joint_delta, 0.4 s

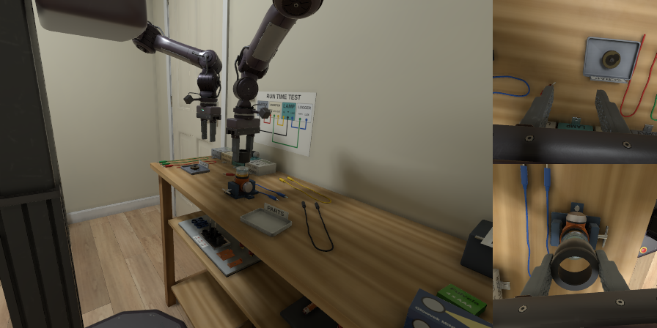R joints 72 18 -106 86 -67 -16 55, 422 -46 929, -1 0 -100, -98 -20 1, 51. L joints 64 44 -92 98 -72 -21 142, 425 187 953, 0 0 -100, -3 100 0, 52. Torso joints 920. Base. Camera -39 -664 1117, 59 76 -27, 80 -60 4

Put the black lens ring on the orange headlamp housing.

R551481427510548545111488 L500508500500502502492500 B500500500
